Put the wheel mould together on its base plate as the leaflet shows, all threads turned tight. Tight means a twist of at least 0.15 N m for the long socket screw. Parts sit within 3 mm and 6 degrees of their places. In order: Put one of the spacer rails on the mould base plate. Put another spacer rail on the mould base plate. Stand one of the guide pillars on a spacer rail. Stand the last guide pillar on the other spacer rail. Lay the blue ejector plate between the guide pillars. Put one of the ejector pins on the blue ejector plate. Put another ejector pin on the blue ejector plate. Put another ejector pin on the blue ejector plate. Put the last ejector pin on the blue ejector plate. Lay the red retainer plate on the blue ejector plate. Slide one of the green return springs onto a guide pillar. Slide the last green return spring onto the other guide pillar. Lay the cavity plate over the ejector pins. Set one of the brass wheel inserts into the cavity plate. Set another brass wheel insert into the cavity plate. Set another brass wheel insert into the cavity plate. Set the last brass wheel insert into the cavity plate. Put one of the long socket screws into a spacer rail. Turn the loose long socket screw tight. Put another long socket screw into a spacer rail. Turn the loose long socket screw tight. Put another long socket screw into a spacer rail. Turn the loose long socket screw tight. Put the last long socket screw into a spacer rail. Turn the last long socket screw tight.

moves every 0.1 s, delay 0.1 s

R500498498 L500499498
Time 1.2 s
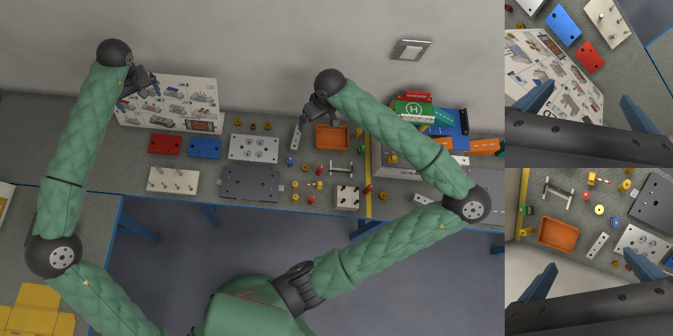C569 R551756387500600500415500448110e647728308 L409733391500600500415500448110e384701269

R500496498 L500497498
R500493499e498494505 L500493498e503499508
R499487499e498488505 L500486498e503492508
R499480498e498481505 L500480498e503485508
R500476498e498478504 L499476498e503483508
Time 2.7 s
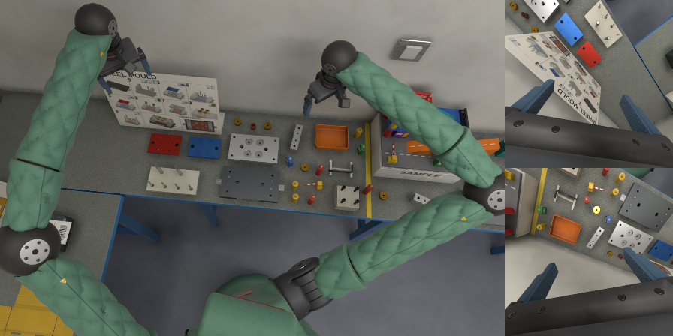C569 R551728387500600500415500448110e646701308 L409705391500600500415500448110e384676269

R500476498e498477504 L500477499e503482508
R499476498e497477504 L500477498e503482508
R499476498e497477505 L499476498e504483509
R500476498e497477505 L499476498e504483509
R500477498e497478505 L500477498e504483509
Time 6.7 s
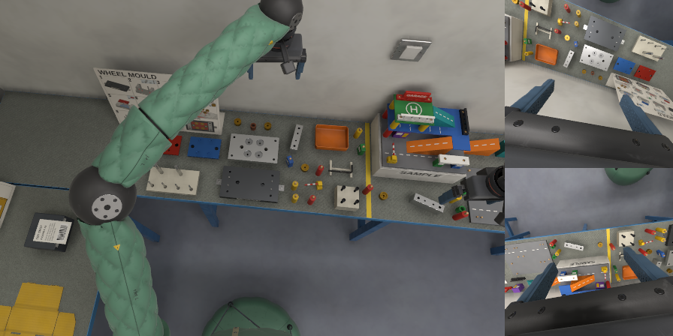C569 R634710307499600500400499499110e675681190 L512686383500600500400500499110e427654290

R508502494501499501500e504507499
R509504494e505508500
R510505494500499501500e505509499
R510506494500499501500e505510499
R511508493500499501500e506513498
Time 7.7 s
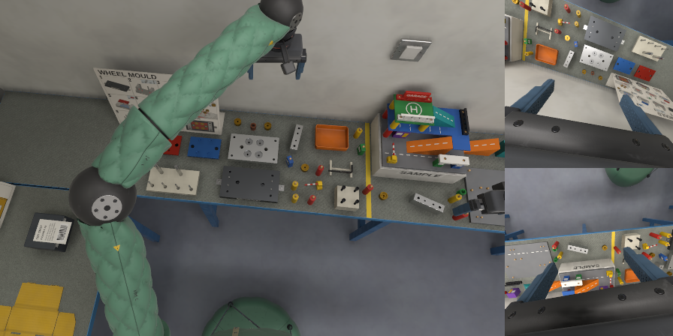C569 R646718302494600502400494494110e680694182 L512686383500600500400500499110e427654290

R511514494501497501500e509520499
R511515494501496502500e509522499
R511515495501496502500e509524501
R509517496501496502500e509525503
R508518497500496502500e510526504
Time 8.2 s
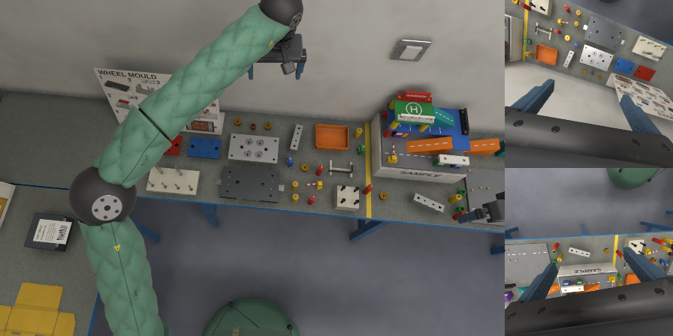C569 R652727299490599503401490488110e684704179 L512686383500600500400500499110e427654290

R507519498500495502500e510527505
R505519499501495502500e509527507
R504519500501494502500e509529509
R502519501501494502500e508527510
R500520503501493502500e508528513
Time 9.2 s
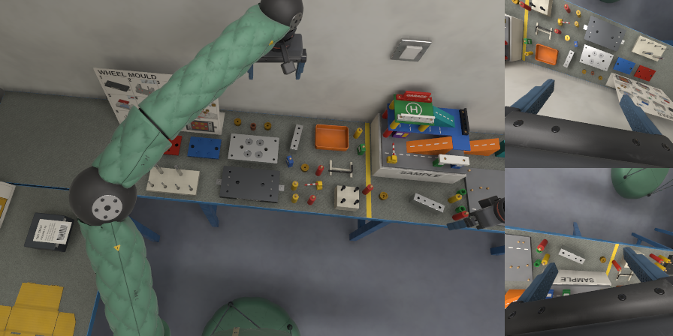C569 R655749303482598502408484466110e692730183 L512686383500600500400500499110e427654290

R490516510501491501500e505524520
R490516510501491500500e504522522
R488514511501491500500e503518523
R487512511501490499500e503518524
R486512512501490499500e502516525
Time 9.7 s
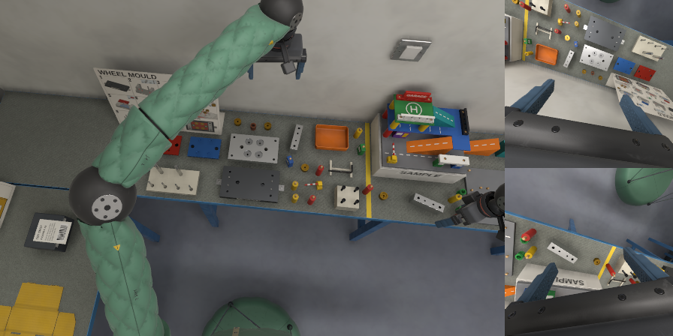C569 R650758308481598501415483451110e693740191 L512686383500600500400500499110e427654290

R485509512501490499500e502513524
R484509512501490499500e501511525
R484507512501491499500e501509525
R484507512501491498500e500509524
R484505512502491498500
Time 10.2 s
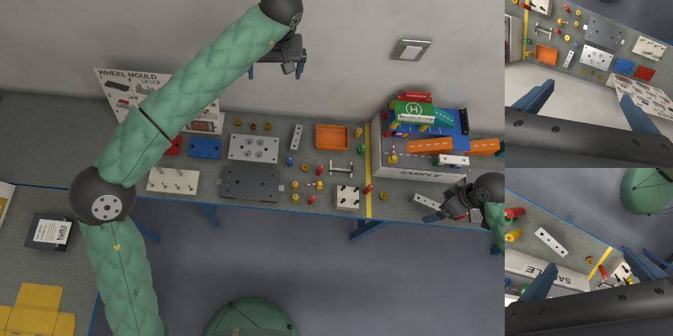C569 R643763315482598499424486436110e694746201 L512686383500600500400500499110e427654290

R484504511502490498500
R484502510501491498500
R485502510501491497500e498502523 Le508505506
R485501510501492497500e497500522
R485499510502491497500e496498522
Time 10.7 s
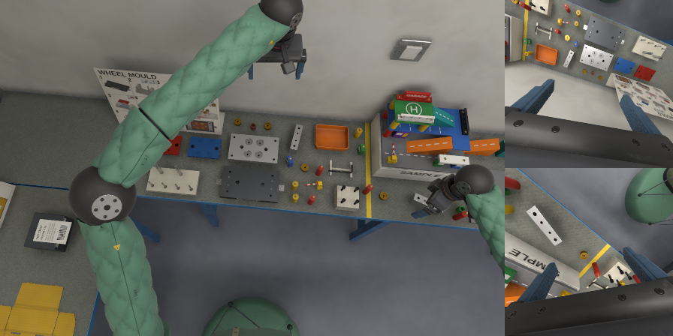C569 R636766321486599499435490425110e693748211 L512686383500600500400500499110e427654290

R483500510501491496500e496498524
R486499508501492497500e496497520
R488499507501493497500e496496518
R489498506501494497500e497496516
R490497506501494497500e497497516
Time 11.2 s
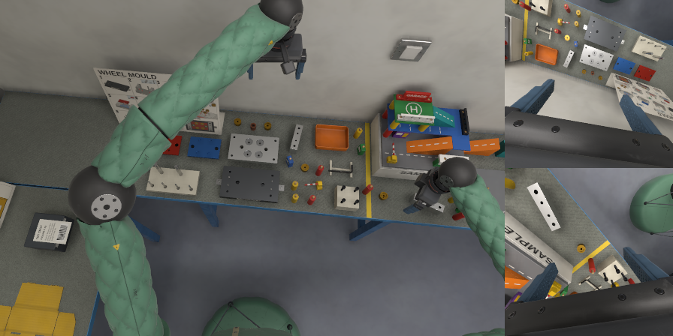C569 R629767326492600499446495416110e692747220 L512686383500600500400500499110e427653290

R490497505501494498500e497496514
R491497505501495498500e497495513
R492497504501496497500e497495513
R493497503500496497500e497497513
R493497502500496498500e497497512
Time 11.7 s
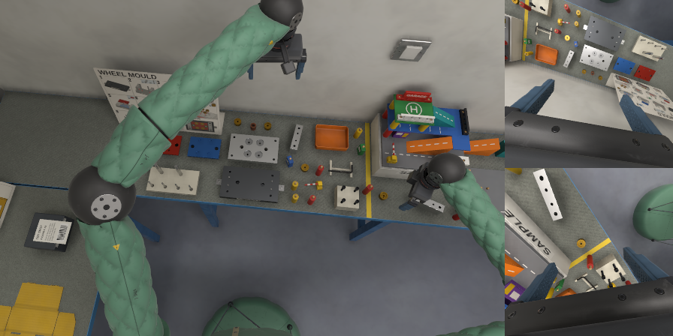C569 R625766329497600500454498411110e691744226 L512686383500600500400500499110e427653290

R494497502500497499500e498498509
R496497502501498499500e498496507
R496498501501498499500
R497497500
R497498500500499499500
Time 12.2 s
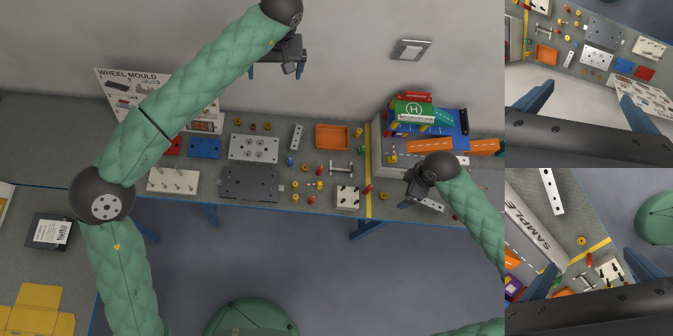C569 R623765330499600500458500409110e690742229 L512686383500600500400500499110e427653290

hold
hold
hold
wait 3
R498497498
R498496498
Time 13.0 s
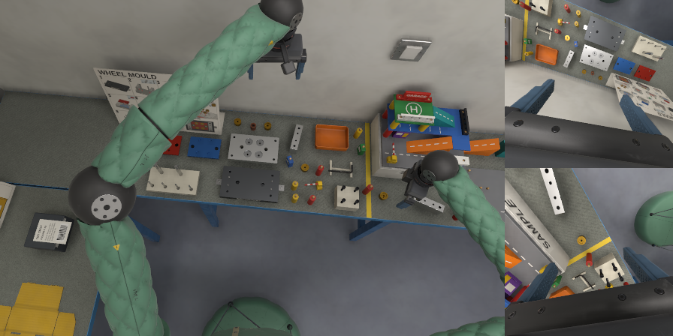C569 R622765331500600500459500409110e690742229 L512686383500600500400500499110e427653290

hold
hold
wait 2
L497500499
L495504499499498500500
L492508499499496500500e500512512
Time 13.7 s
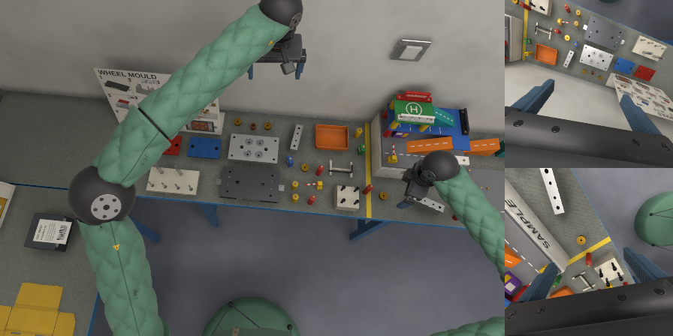C569 R622765330500600500459500409110e690742229 L511686383500600500400500498110e427653290

L488513500498495500500e494516515
L484518501497494500500e489519517
L481523501497493500500e486521518
L479526500497491500500e482525519
L476530499496489500500e478529520
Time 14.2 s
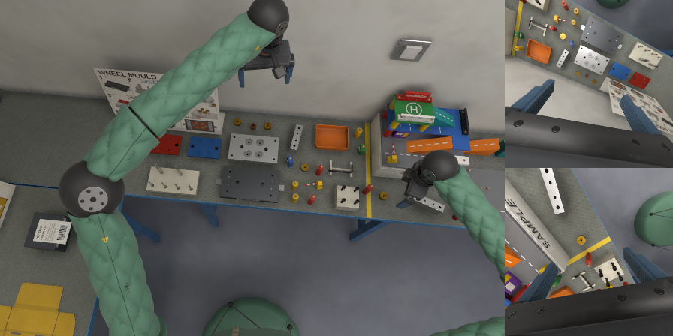C569 R622765330500600500459500409110e690742230 L505696384500600496401499488110e419659294

R499498498 L474531498496488501500e475532521
L471535497496487501500e471534520
L469537495497486501500e468537519
L467537494497485501500e466540517
L465538493497484501500e464543516
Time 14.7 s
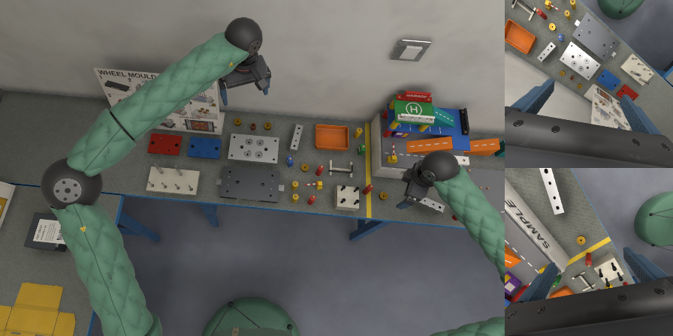C569 R622765330500600500459500409110e690742229 L491714383500599489406497465110e401673301

L464538491498484501500e463545513
L463538489498483502500e462546510
L463535488499482502500e463546507
L461535487500481502500e461547503
L461534486500481501500e462547499
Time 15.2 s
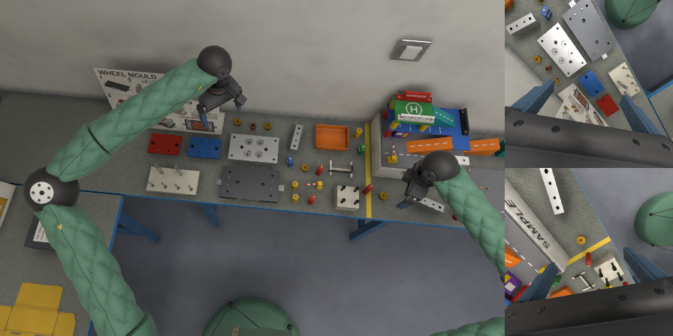C569 R622765330500600500459500409110e690742229 L472734378501599487422493438110e378694304

L461532485501481501500e464545496
L462529485502481502500e466544494
L463527484502481502500e467541491
L464525483502482502500e468540488
L465522483502482502500e471536486
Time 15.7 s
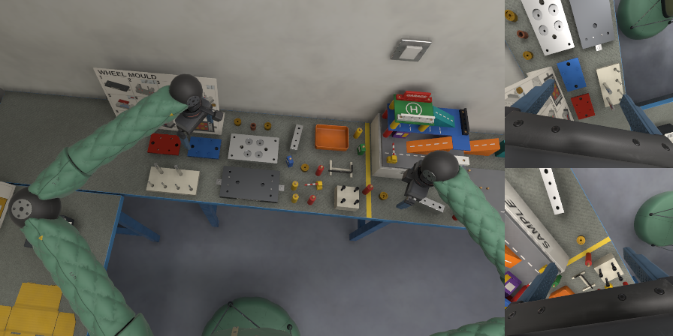C569 R622765330500600500459500409110e690742229 L453750371502600491448493415110e356716299

L466521483503482502500e473534485
L469518484503484502500e476529485
L473516484503486501500e480525486
L476514485502487501500e482522486
L478511487502488501500e486519488
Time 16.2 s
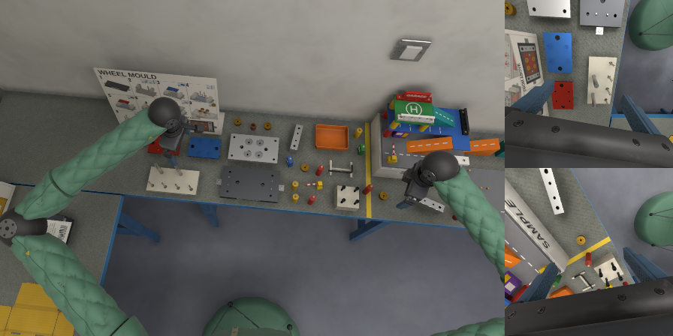C569 R622765330500600500459500409110e690742229 L437761363501600497475497403110e340732289

L481508489502490501500e489515490
L485506491502492501500e491514492
L489504493502494501500e494511495
L493503495501496500500
L496500497500498500500
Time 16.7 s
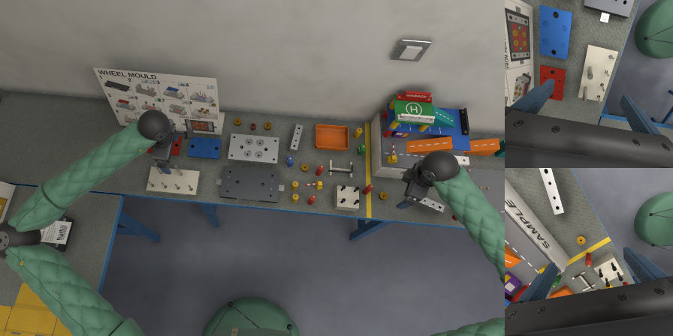C569 R622765330500600500459500409110e690742229 L429765358500600500490500400110e333739282

hold
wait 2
R499498499 L499499499
L498498498
hold
hold
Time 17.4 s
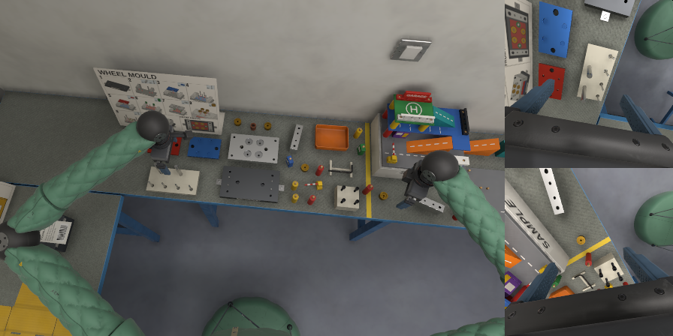C569 R622765330500600500459500409110e690742229 L429765358500600500491500400110e332739281

hold
R506498499500500500460
R515498499500500500460
R529498499500500500460
R540498499500500500460
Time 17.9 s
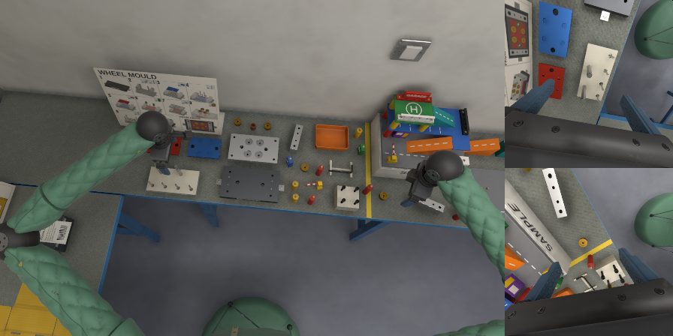C569 R626765330500600500459500409085e691743227 L429765358500600500491500400110e332739281

R549498499500501500470
R550498499
R548498499
R543499500
R533503500
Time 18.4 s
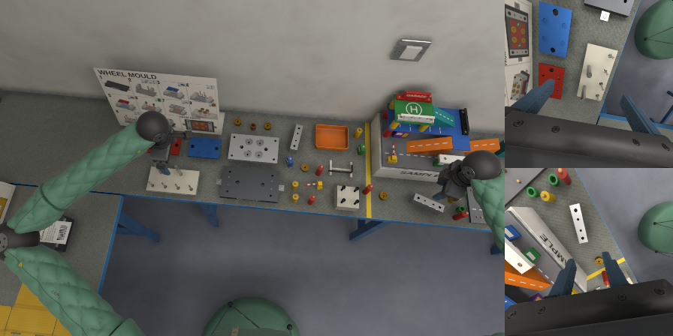C569 R651765330499600500458499409044e693746217 L429765358500600500491500400110e332739281

R523510499
R511522499
R504534499
R499544499
R499547499
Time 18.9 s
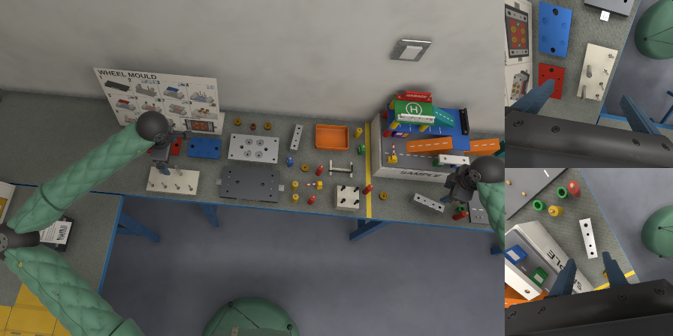C569 R660777331499600500458499409044e693748212 L429765358500600500491500400110e332739281

R499542499
R499533499
R499522499
R499513498
R499505499
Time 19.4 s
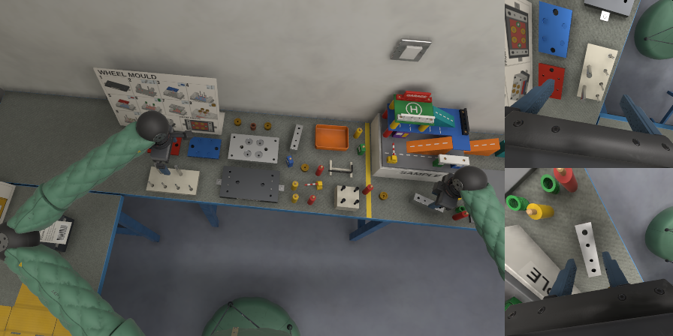C569 R660795331500600500458499409044e694750209 L429765358500600500491500400110e332739281

hold
hold
hold
R499504498500501499500
R499510498501502499500
R499517498
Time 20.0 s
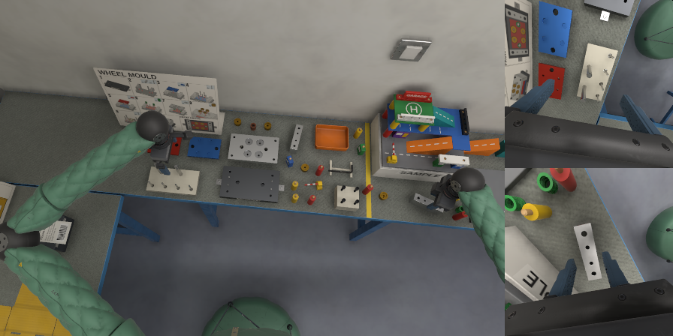C569 R660798330500600500457500410044e694750209 L429765358500600500491500400110e332739281

R499520498
R499517498
R499511499
hold
hold
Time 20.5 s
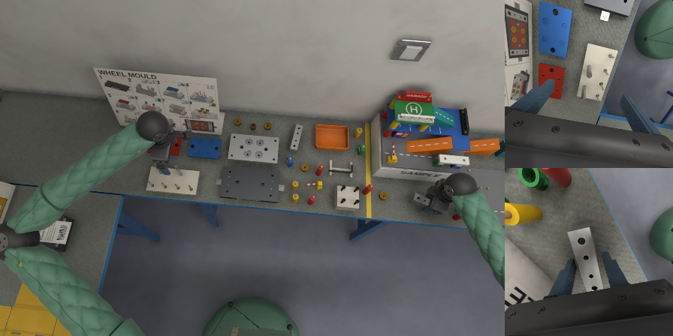C569 R660807330500600500457500410044e694751208 L429765358500600500491500400110e332739281

hold
hold
R500498499500500500460
R500498499500500500460
R499498499500500500460
R499498499500500500465
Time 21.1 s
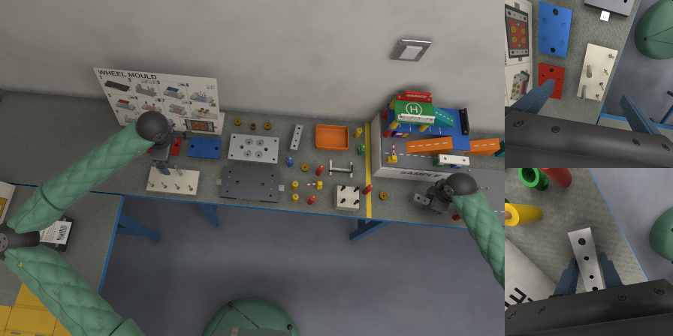C569 R660807330500600500456500410028e694751208 L429765358500600500491500400110e332739281

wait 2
R499497499
R499491499
R499483499
R499468499
R498455499
R496448500
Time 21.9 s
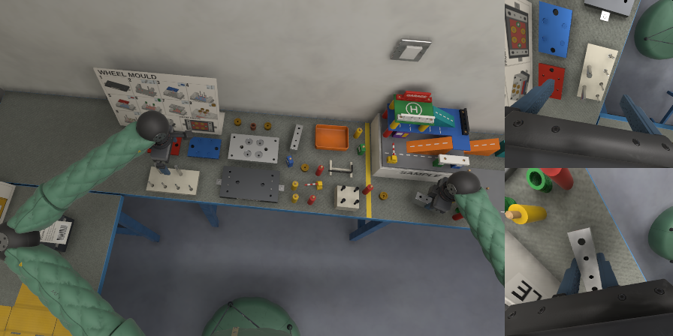C569 R660801330500600500456500410028e694750208 L429765358500600500491500400110e332739281

R493447500500501500500
R484454501500502500500
R474464503500503500500
R460478504500506500500
R451488505500510500500
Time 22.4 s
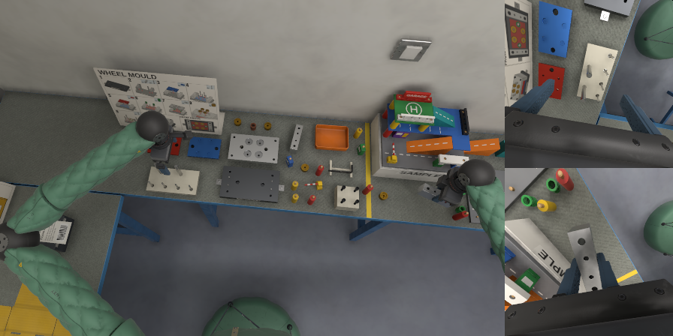C569 R654778331500600500454500411028e693748213 L429765358500600500491500400110e332739281

R446494506500512500500
R445496506500512500500e493495536
R445497505500513500500e492493536
R445497505500513500500
R444497506500513501500
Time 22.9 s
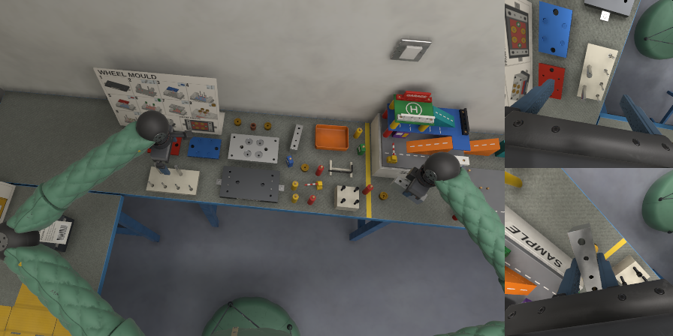C569 R625776334501600500435501424028e690746231 L429765358500600500491500400110e332739281

R444497506500513501500
R446498506500513500500
R446498506500512500500e483494545
R444498506500512500500
R446496505500513500500
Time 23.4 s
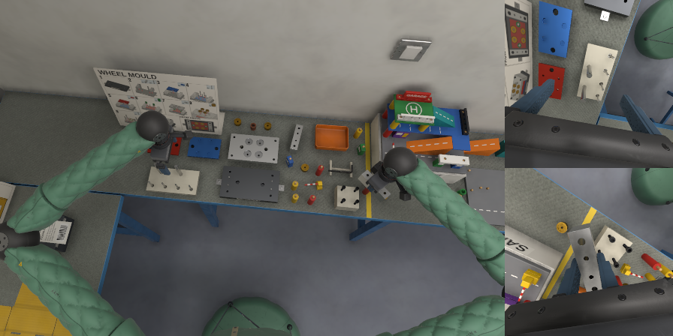C569 R599776338501600500421500439028e684744248 L429765358500600500491500400110e332739281

R446497505500513501500
R445498505501513501500
R446498505500513500500e472495547
R445497506500513500500e470493547
R444497506500513500500e468493546
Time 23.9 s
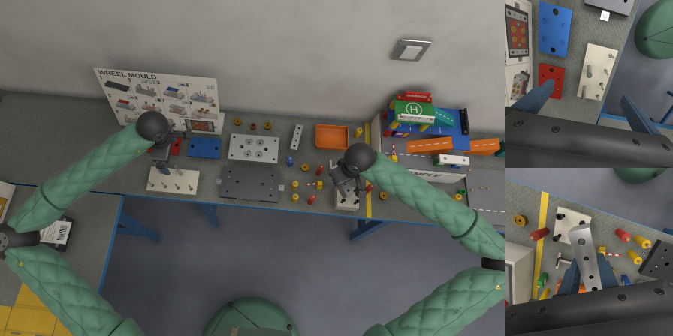C569 R571776341500600500409500460028e673742270 L429765358500600500491500400110e332739281

R445498505501512500500e465496545
R445497505501512500500e463495544
R446497506500513501500e461494542
R446498506500513501500e459496541
R447500506500513500500e458497539
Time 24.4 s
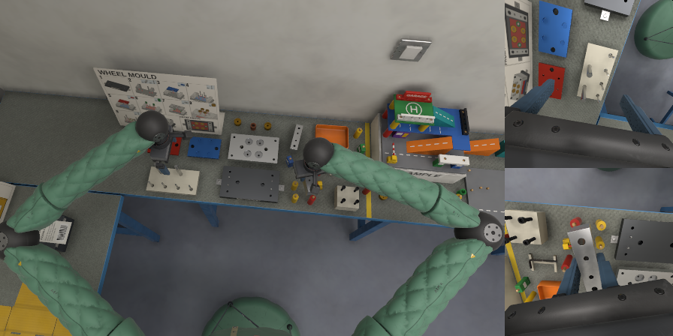C569 R542775344500600500402500482028e655737292 L428765358500600500491500400110e332739281

R450505505501512500500e460500535
R457514504501511500500e465505529
R469526502500510501500e475514521
R482535502500508501500e483519514
R492538501500506501500e491520508
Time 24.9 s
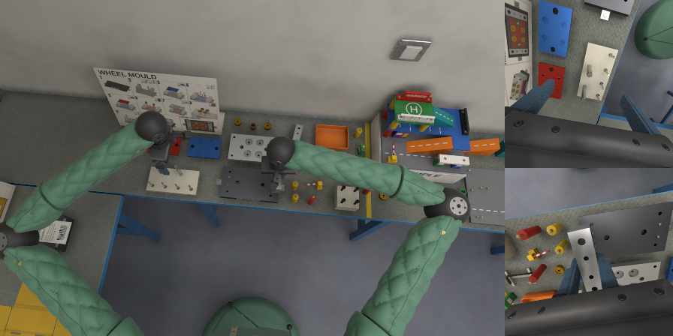C569 R518782347501600500400501503028e637737307 L428765358500600500491500400110e332739281

R498533499
R501522498500501500500
R502513499
R501505499
hold
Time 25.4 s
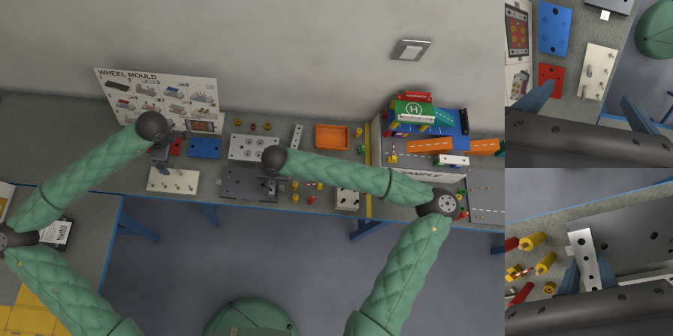C569 R516797347500600500400500509028e636744309 L428765358500600500491500400110e332739281

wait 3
R502498499
R503498499
R503498499
hold
hold
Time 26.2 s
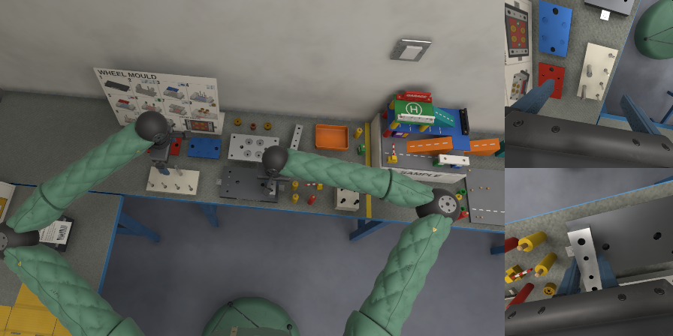C569 R516798347500600500400500509028e636745309 L428765358500600500491500400110e332739281

R500500498
R500502498
R500504498
R501505498
R501505498
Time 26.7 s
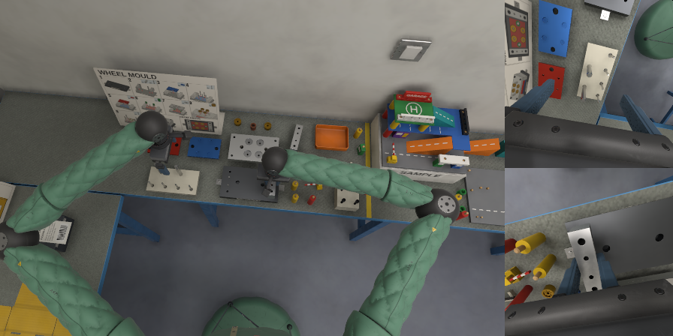C569 R516800347500600500400500509028e636746309 L428765358500600500491500400110e332739281

R501505500
hold
hold
R501500500501501500516
hold
R501500499
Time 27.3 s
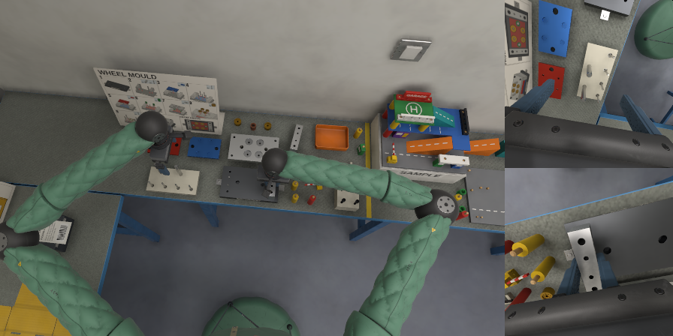C569 R516802347500600500400500509035e636747309 L428765358500600500491500400110e332739281

hold
R501498498
R500492499
R501485499
R501473500
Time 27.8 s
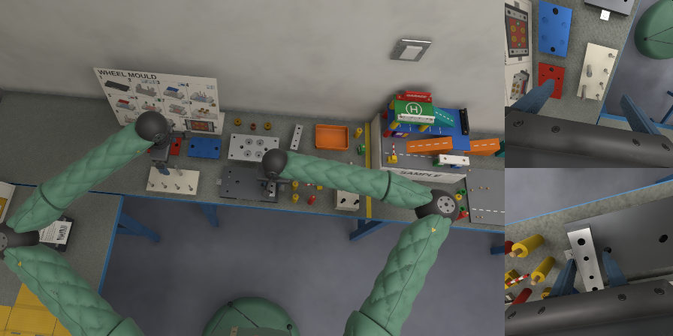C569 R516801347500600500400500509044e636747309 L428765358500600500491500400110e332739281

R503464503
R506461510500501500500e499484500
R510466517500503500500e498485500
R515474527500504500500e500489499
R520484536500504500500
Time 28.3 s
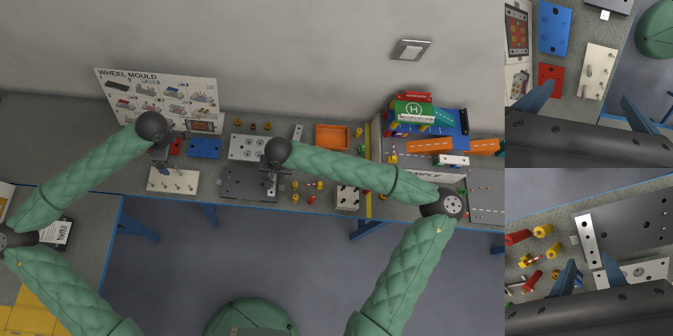C569 R518785351500600500401500511044e637739308 L428765358500600500491500400110e332739281

R523492542500504500500
R524496544500504500500
R525499545500505500500
R525499545501505500500e495503504
R524501544501504500500e492502506
